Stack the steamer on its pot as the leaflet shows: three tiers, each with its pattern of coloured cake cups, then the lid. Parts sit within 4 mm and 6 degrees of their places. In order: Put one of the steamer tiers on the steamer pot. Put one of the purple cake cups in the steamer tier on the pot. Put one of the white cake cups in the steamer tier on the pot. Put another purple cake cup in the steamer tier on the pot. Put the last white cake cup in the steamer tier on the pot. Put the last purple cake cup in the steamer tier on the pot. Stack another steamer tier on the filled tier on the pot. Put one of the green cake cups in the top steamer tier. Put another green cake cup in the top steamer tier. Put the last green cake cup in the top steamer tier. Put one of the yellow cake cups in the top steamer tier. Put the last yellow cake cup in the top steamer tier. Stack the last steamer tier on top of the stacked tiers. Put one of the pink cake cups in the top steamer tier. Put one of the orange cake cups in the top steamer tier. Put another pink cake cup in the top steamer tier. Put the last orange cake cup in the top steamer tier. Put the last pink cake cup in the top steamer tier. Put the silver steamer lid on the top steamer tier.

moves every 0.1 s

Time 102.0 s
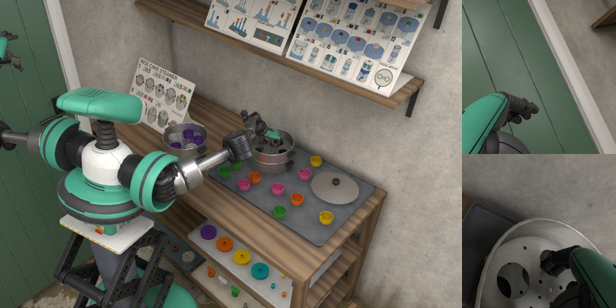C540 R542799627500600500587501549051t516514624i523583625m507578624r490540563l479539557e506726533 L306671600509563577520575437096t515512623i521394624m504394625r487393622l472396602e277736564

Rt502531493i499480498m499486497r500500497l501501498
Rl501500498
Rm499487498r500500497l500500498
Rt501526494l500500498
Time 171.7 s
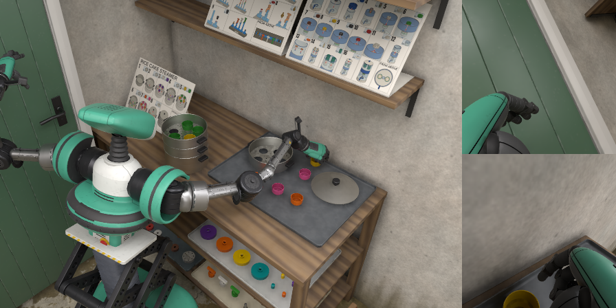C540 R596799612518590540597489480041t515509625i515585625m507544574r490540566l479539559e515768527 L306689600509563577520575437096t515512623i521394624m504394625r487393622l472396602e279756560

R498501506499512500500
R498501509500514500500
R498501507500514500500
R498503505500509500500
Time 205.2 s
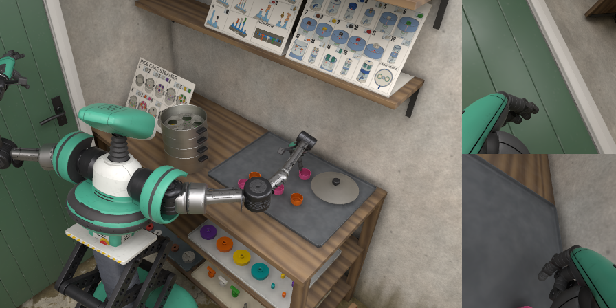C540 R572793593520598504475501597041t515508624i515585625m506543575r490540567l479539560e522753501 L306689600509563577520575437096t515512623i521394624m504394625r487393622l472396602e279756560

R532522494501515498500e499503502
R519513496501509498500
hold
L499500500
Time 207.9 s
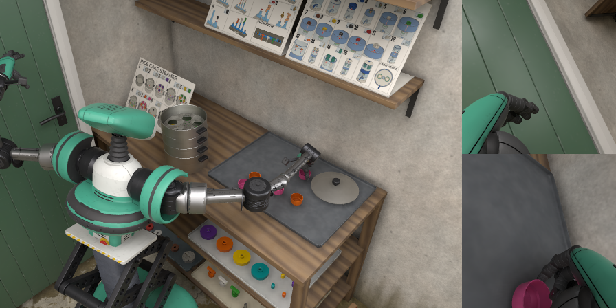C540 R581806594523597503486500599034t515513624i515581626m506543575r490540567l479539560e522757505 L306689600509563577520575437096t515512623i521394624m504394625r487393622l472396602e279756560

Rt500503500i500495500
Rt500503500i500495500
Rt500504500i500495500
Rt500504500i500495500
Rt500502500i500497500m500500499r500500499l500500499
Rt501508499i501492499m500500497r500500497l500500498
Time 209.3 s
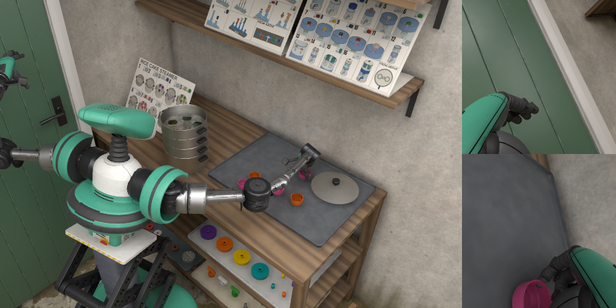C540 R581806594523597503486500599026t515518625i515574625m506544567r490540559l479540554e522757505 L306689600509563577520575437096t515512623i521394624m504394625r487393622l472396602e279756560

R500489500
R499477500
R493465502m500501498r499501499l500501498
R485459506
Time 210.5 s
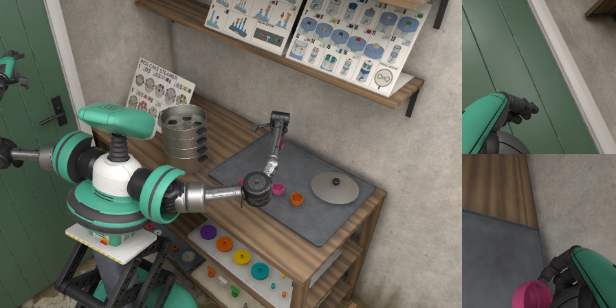C540 R546772605522597503487500599027t515518625i515574625m506545563r490543556l478542551e521746501 L306689600509563577520575437096t515512623i521394624m504394625r487393622l472396602e279756560

R454473513500502500500
R454473512500502500500
R453474511500502501500
R454473511500503501500
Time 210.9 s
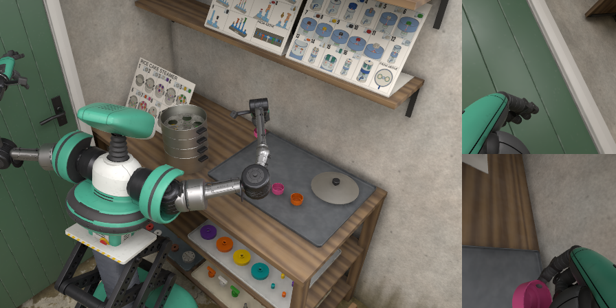C540 R527761610522597503489500599027t515518625i515574625m506545563r490543556l478542551e520741505 L306689600509563577520575437096t515512623i521394624m504394625r487393622l472396602e279756560

R454473510500503500500
R453473509500502500500e493482518
R453473508500502500500e491480519
R453473508500503500500e490480519
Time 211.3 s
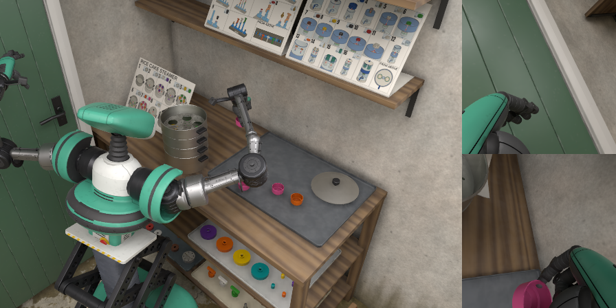C540 R507749614522597502493500600027t515518625i515574625m506545563r490543556l478542551e518734513 L306689600509563577520575437096t515512623i521394624m504394625r487393622l472396602e279756560

R452476508500503500500e488481522
R451475508500502500500t500515497
R449482508500502500500
R449486509500503500500
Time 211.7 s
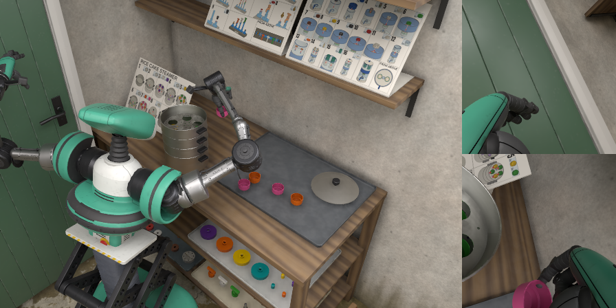C540 R486740617522597501497500600026t515518624i515574625m506545563r490543556l478542551e512726522 L306689600509563577520575437096t515512623i521394624m504394625r487393622l472396602e279756560

R449496513e481484525
R451505516500502501500
R457513517501502501500
R466515516501502500500
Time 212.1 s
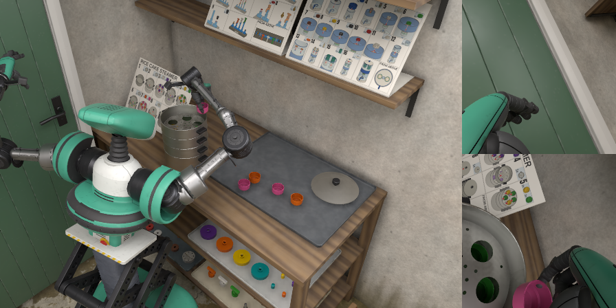C540 R466742623522598500501500600026t515518624i515574625m506545563r490543556l478542551e504721534 L306689600509563577520575437096t515512623i521394624m504394625r487393622l472396602e279756560

R481510510
R494503504
R500500500
hold
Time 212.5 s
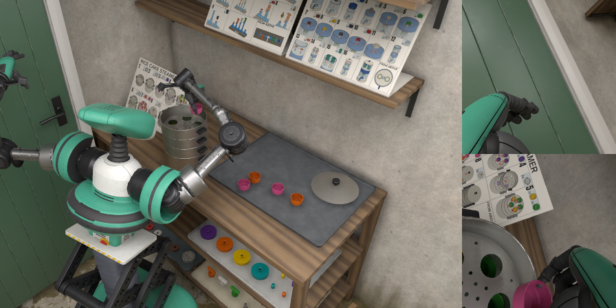C540 R461744626522597500501500600026t515518624i515574625m506545563r490543556l478542551e502721537 L306689600509563577520575437096t515512623i521394624m504394625r487393622l472396602e279756560

hold
hold
R501504499
R502510498
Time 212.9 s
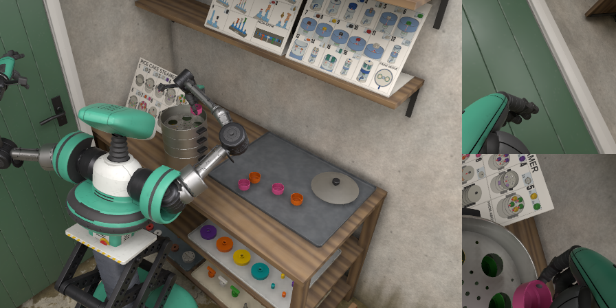C540 R461746626522598500501500600026t515518624i515574625m506545563r490543556l478542551e502721537 L306689600509563577520575437096t515512623i521394624m504394625r487393622l472396602e279756560

R502518499
R500524499e505506498
R499525500
R500522500
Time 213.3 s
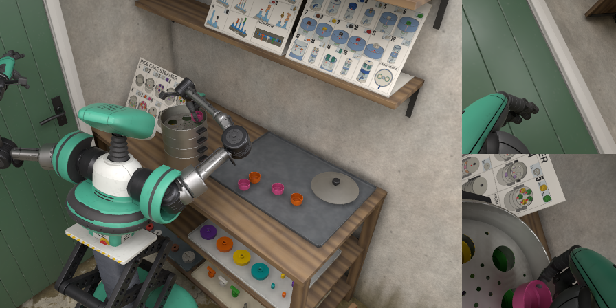C540 R461755626522598500501500600026t515518624i515574625m506545563r490543556l478542551e505724536 L306689600509563577520575437096t515512623i521394624m504394625r487393622l472396602e279756560

R500518500
R500514499
R500511499
R500508500
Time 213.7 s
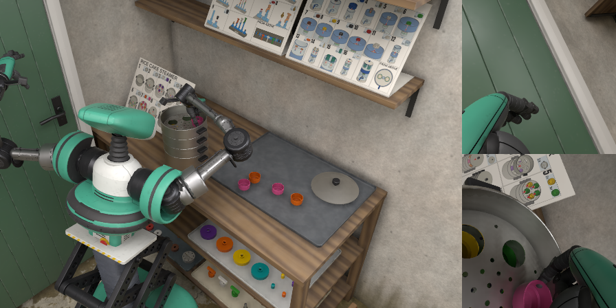C540 R461761625522598500501500600026t515518624i515574625m506545563r490543556l478542551e506727536 L306689600509563577520575437096t515512623i521394624m504394625r487393622l472396602e279756560

hold
R500501500
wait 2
Rt501507499i501493499
Rt501500500i500499500
Rt500499500i500501500
Rt500499500i500501500
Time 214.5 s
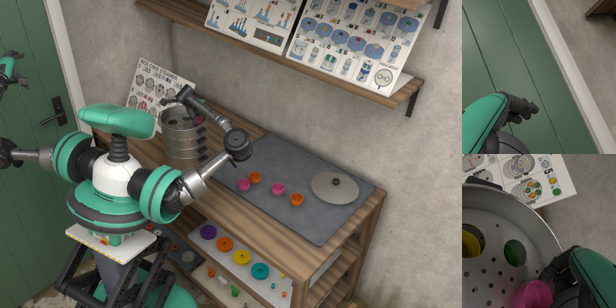C540 R461762626522598500501500600029t514516624i515576625m506545563r490543556l478542551e506727536 L306689600509563577520575437096t515512623i521394624m504394625r487393622l472396602e279756560

Rt500499500i500502500
Rt500498500i500502500
Rt500494500i500507500m500499504r500498504l500499503
Rt501496500i500505500m500500506r500499503
Rm500500506r500498507l501498506
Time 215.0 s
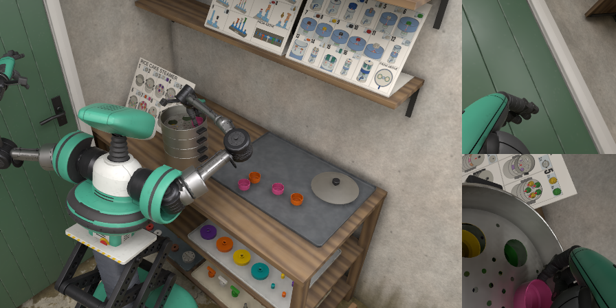C540 R461762626522598500501500600037t515511624i515582625m506544568r490542559l478541553e506727536 L306689600509563577520575437096t515512623i521394624m504394625r487393622l472396602e279756560

Rm500500506r500500504l501499503
R500493500m500499505r500500504
R500483500r500500502l500500502
R504472497m500500502r500500502
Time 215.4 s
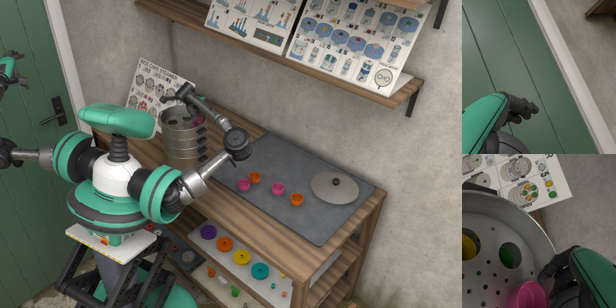C540 R462757626522598500501500600037t515511624i515582625m506543573r490541564l478539557e506727537 L306689600509563577520575437096t515512623i521394624m504394625r487393622l472396602e279756560

R512465492500498501500e502489488
R525468485500494502500t500498500i500503500r500499501l500500502
R538479477499492503500r500499501
R547493474499491504500t500498500
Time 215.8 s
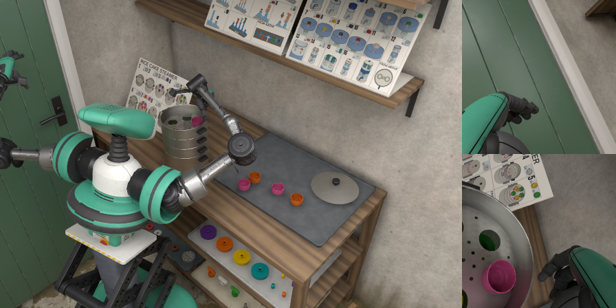C540 R473746618519598502493500600040t515509624i515585625m506544574r490540565l478539559e510725528 L306689600509563577520575437096t515512623i521394624m504394625r487393622l472396602e279756560

R550505475499490504500r500500501
R548516477499490504500l501500500e520523462
R545525480499490504500e516523463
R542532482498490504500e511524467
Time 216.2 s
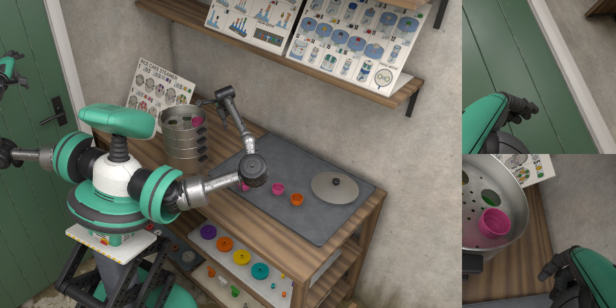C540 R493754609513599503478500598041t515508624i515585625m506544574r490541566l479539559e518735512 L306689600509563577520575437096t515512623i521394624m504394625r487393622l472396602e279756560

R539537483498490504500e509524471
R535540484498490504500
R532543484498490503500
R531544484499490503500
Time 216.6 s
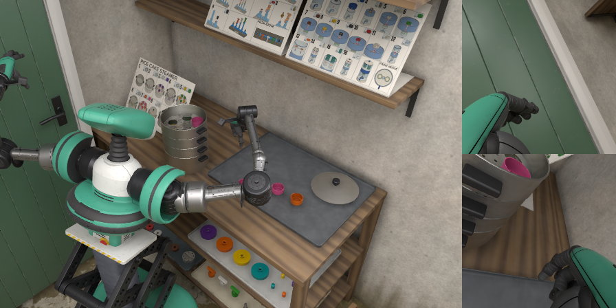C540 R507771603508600503464500593041t515508624i515585625m506544574r490541566l479539559e521745500 L306689600509563577520575437096t515512623i521394624m504394625r487393622l472396602e279756560

R530544482499490504500
R529544480498490504500
R527544479498490503500
R526541478498491503500
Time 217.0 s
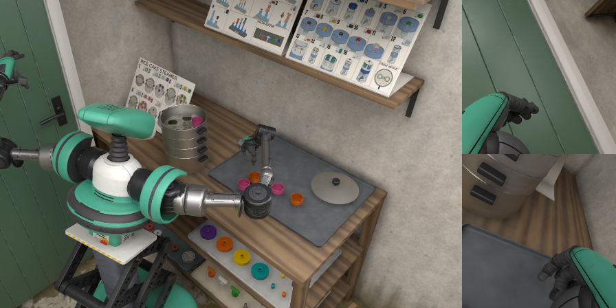C540 R519789594502600501451500587041t515508624i515585625m506544574r490541566l479539559e522752492 L306689600509563577520575437096t515512623i521394624m504394625r487393622l472396602e279756560

R524535478498492503500
R517524484499494502500
R508511492
hold
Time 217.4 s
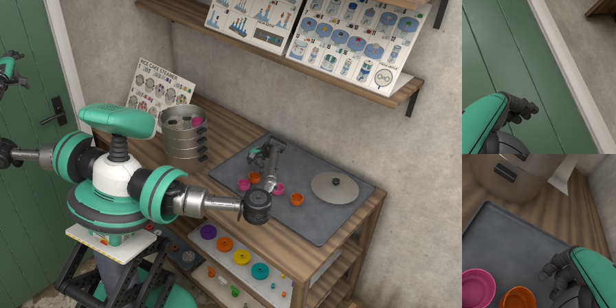C540 R525798589500600501445499584041t515508624i515585625m506544574r490541566l479539559e521755489 L306689600509563577520575437096t515512623i521394624m504394625r487393622l472396602e279756560

hold
hold
R498504498499500500500
R497510495
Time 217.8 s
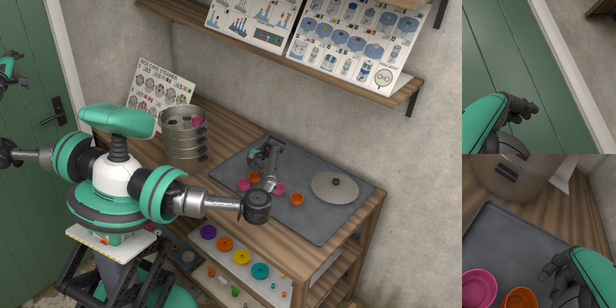C540 R525798589500600500445500584041t515508624i515585625m506544574r490541566l479539559e521755489 L306689600509563577520575437096t515512623i521394624m504394625r487393622l472396602e279756560

R498514495
R500516498
R500514500
R500511500
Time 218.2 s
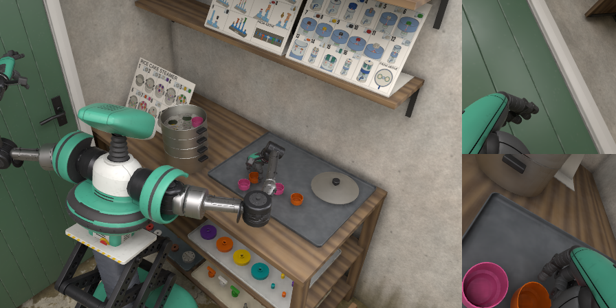C540 R524805588500600499446500584041t515508624i515585625m506544574r490541566l479539559e521756488 L306689600509563577520575437096t515512623i521394624m504394625r487393622l472396602e279756560

R500506500e500497499
hold
hold
Rt500503500i500497500
Rt500505500i500495500
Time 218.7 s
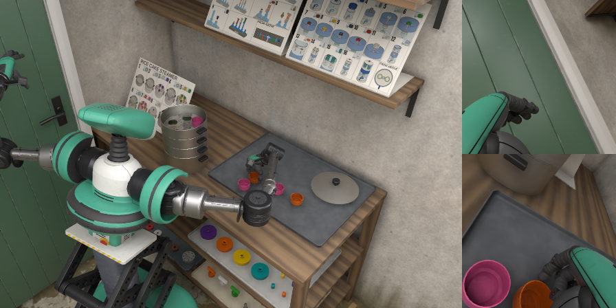C540 R524806588500600500446500584040t515509624i515584625m506544574r490541566l479539559e521755488 L306689600509563577520575437096t515512623i521394624m504394625r487393622l472396602e279756560

Rt500505500i500495500
Rt500504500i500495500
Rt500504500i500495500
Ri500495500
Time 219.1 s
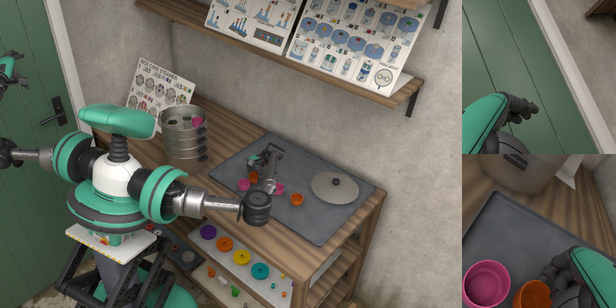C540 R524806588500600500446500584031t515515624i515577625m506544574r490541566l479539559e521755488 L306689600509563577520575437096t515512623i521394624m504394625r487393622l472396602e279756560

Rt500504500i500495500
Rt500501500i500498500
Rt500507499i501493499m500500499r500500498l500500499
Rt501512498i502488498m500500497r500500497l500500497
Rt501514498i502486497r500500497
Rt501515498i501485497m500500497r500500497l501500497
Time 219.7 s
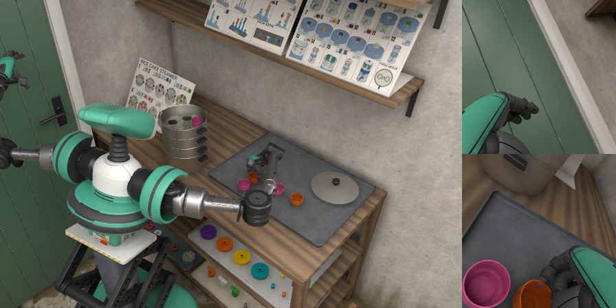C540 R524806588500600500446500584027t515517624i516574625m506544572r490540563l479539557e521755488 L306689600509563577520575437096t515512623i521394624m504394625r487393622l472396602e279756560

Rm500500497r500500497
Rm500500497r500500497l501501498
Rm500500497r500500497l500500498
R500498500
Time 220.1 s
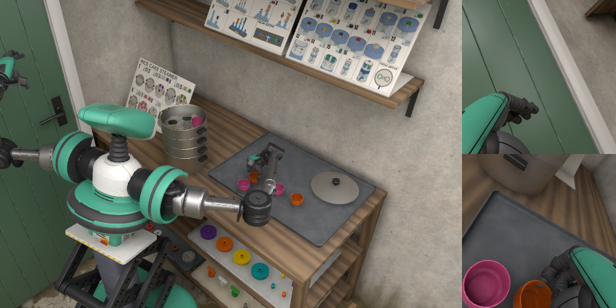C540 R524806588500600500446500584026t515518624i515574625m506544568r490540560l479540554e521755488 L306689600509563577520575437096t515512623i521394624m504394625r487393622l472396602e279756560

R500489500m500500497r500501497l500500498
R500477500
R498465501m500500497l500501498
R495456504
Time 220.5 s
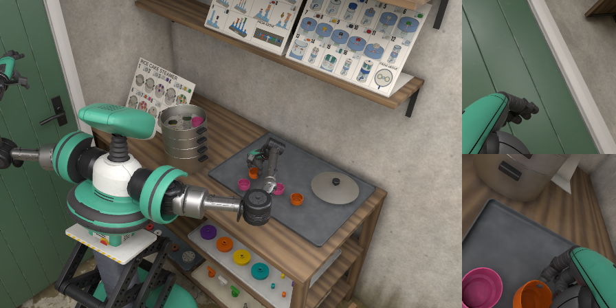C540 R524798588500600500446500584026t515518624i515574625m506544565r490541557l479540552e521754488 L306689600509563577520575437096t515512623i521394624m504394625r487393622l472396602e279756560

R488452509m500501498r499501499l500501499
R481453513
R475456516499501500500
R473458517500503500500e500484517
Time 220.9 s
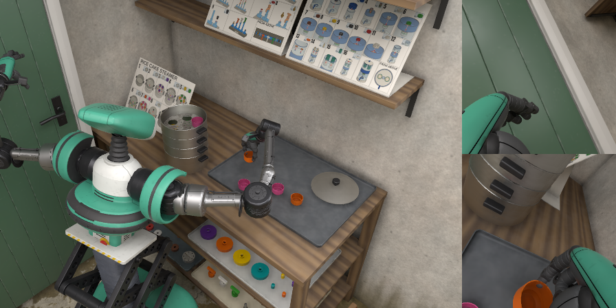C540 R517778593500600499446501584027t515518624i515574625m506545563r490542556l478541551e522750494 L306689600509563577520575437096t515512623i521394624m504394625r487393622l472396602e279756560

R471459517500507500500e499483515
R468460517500512500500
R466463517500514500500
R465464518501515499500
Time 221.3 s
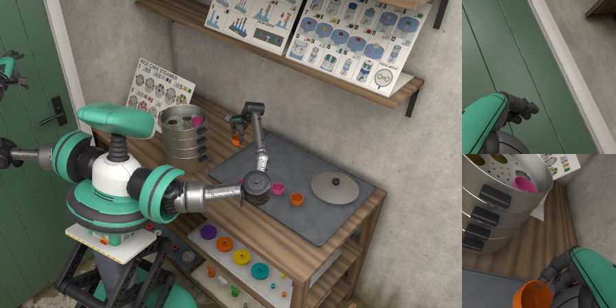C540 R504762600500600499459501591027t515518624i515574625m506545563r490542556l478541551e521743501 L306689600509563577520575437096t515512623i521394624m504394625r487393622l472396602e279756560

R463465518501515499500
R461466517500515500500e493478523 Le500501500
R460468516500515500500e491476523
R458471515501514500500e488475526
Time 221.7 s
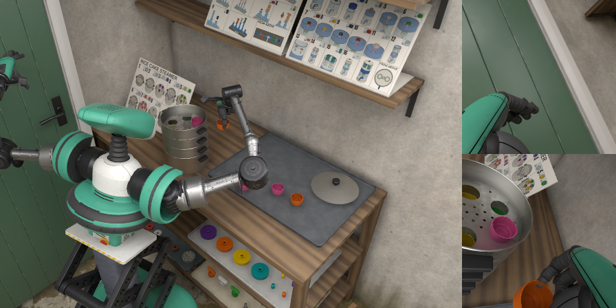C540 R488748607500600499479501598027t515518624i515574625m506545563r490542556l478541551e518735511 L306689600509563577520575437096t515512623i521394624m504394625r487393622l472396602e279756560

R456474515501514500500e486475526
R454479515501515500500e482474529
R451484515501515500500e479474529
R450491515500515500500e476475529
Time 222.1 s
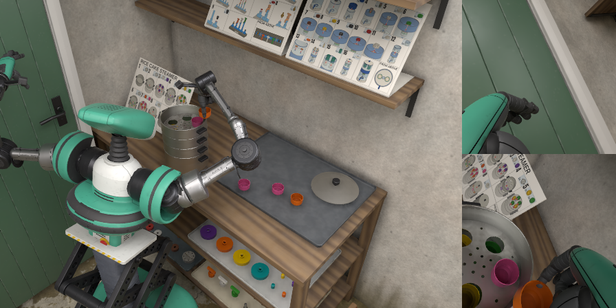C540 R468739613500600500500500600027t515518624i515574625m506545563r490542556l478541551e511724523 L306689600509563577520575437096t515512623i521394624m504394625r487393622l472396602e279756560

R450497516500514500500
R451504518501514500500
R452509521501514500500
R455512523501514500500e464486533
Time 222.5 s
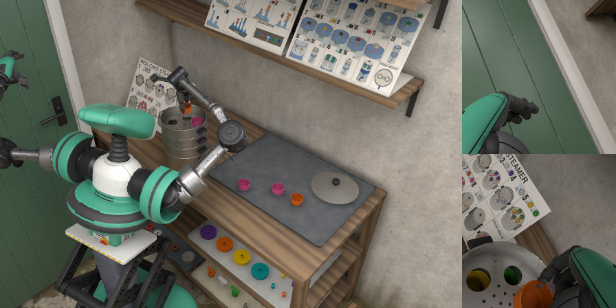C540 R447740621500600500521500598027t515518624i515574625m506545563r490542556l478541551e499716536 L306689600509563577520575437096t515512623i521394624m504394625r487393622l472396602e279756560

R460513523501511500500e465489529
R468511520501506500500e471494523
R481507511500503500500
hold
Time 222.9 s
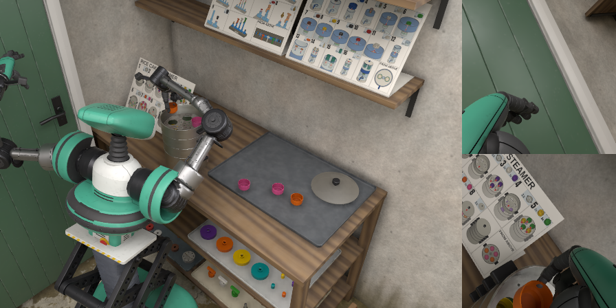C540 R434745629500600499532500595027t515518624i515574625m506545563r490542556l478541551e487713546 L306689600509563577520575437096t515512623i521394624m504394625r487393622l472396602e279756560

hold
hold
R500500500
hold
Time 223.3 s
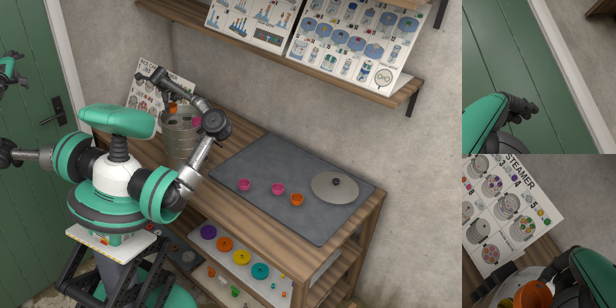C540 R434745629500600500532500595027t515518624i515574625m506545563r490542556l478541551e487713546 L306689600509563577520575437096t515512623i521394624m504394625r487393622l472396602e279756560

hold
R500500500t500514498r500501499l500501500
hold
hold
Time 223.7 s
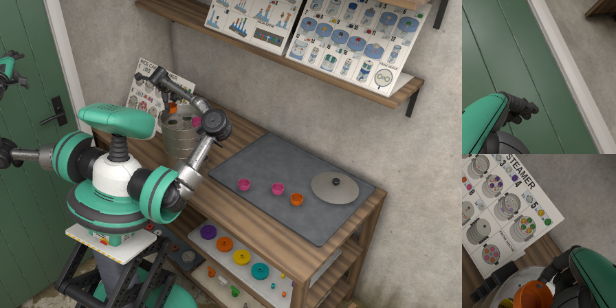C540 R434745629500600500532500595027t515518624i515574625m506545563r490543556l478542551e487713546 L306689600509563577520575437096t515512623i521394624m504394625r487393622l472396602e279756560

R500505499
R500510499
R500518499
R500523499
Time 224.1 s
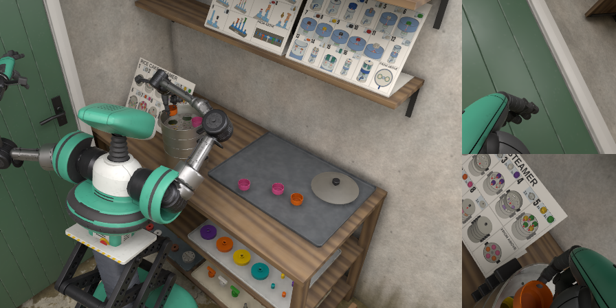C540 R434749629500600500532500595027t515518624i515574625m506545563r490543556l478542551e488714547 L306689600509563577520575437096t515512623i521394624m504394625r487393622l472396602e279756560

R500524499
R500521500
R500516500
R500513500
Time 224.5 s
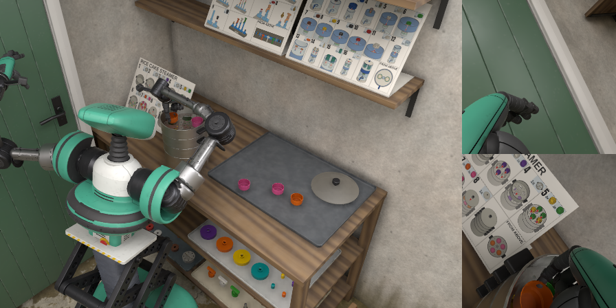C540 R434758629500600500532500595027t515518624i515574625m506545563r490543556l478542551e490718548 L306689600509563577520575437096t515512623i521394624m504394625r487393622l472396602e279756560

R500510500
R500507500e501500499
R500504499
hold
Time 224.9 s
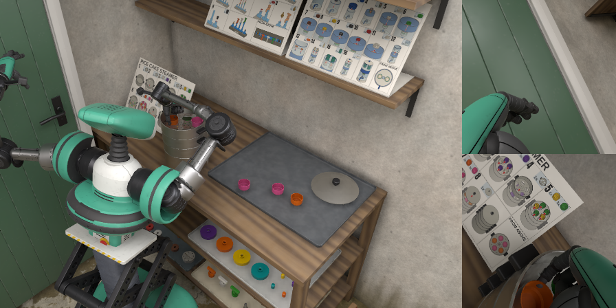C540 R434761629500600500532500595027t515518624i515574625m506545563r490543556l478542551e491718548 L306689600509563577520575437096t515512623i521394624m504394625r487393622l472396602e279756560

hold
R500501500
hold
R501501500
Rt500511498i501489498
R501501501t500504500i500496500
Rt500499500i500501500
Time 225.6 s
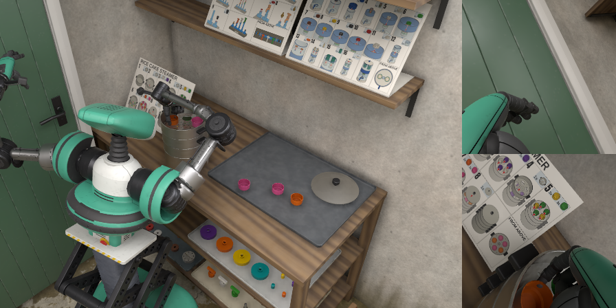C540 R434761629500600500532500595028t515517624i514575625m506545563r490543556l478542551e491718548 L306689600509563577520575437096t515512623i521394624m504394625r487393622l472396602e279756560

Rt500499500i500501500
Rt500499500i500502500
Rt500498500i500502500
Rt500495500i500506500m500500502r500499501l500499501
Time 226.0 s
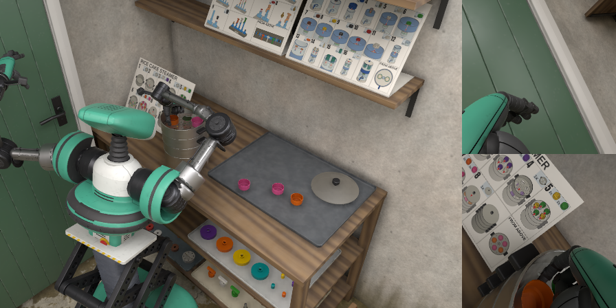C540 R434762629500600499532500595032t514514624i514577625m506545563r490543556l478542551e491719548 L306689600509563577520575437096t515512623i521394624m504394625r487393622l472396602e279756560

Rm500499506r500499502l500500503
Rr500498506l500499504
Rt501499500m500500506r500499504l501498505
R500497500m500500506
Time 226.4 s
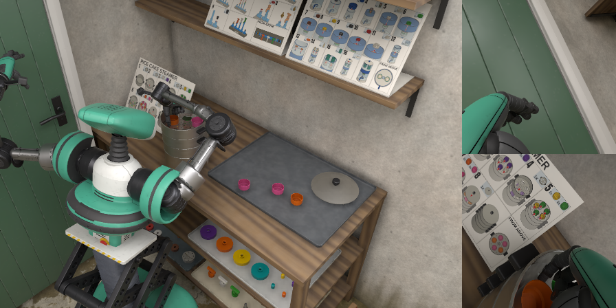C540 R434762629500600500532500595037t515511624i514582625m506544570r490541561l478540556e491718548 L306689600509563577520575437096t515512623i521394624m504394625r487393622l472396602e279756560

R500487499r500499503
R502476499500499500500l500500502
R510468497500496500500r500499503
R522466494500492499500t500498500i501503500r500500502
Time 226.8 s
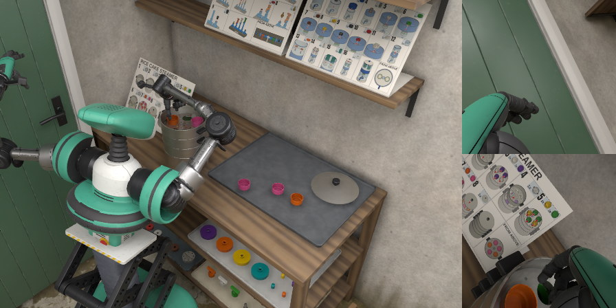C540 R437751628501600500528500596038t515510624i515582625m506544574r490539564l478540558e491717546 L306689600509563577520575437096t515512623i521394624m504394625r487393622l472396602e279756560

R536472489499487498500l501500501e523499476
R547480485499483498500r500501501
R553488482499481498500i500501500
R554494481499481498500r500500501l500499501
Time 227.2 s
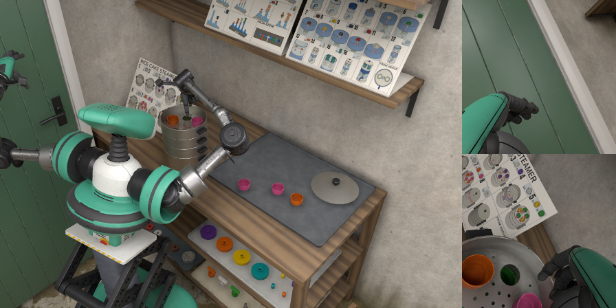C540 R457743622504600500504500600041t515509624i515585625m506544574r490540565l479540559e503719534 L306689600509563577520575437096t515512623i521394624m504394625r487393622l472396602e279756560

R554499480500481498500e530521466
R552502479500481498500e526520464
R551506478500481497500e522521466
R551511478500481497500e519523467
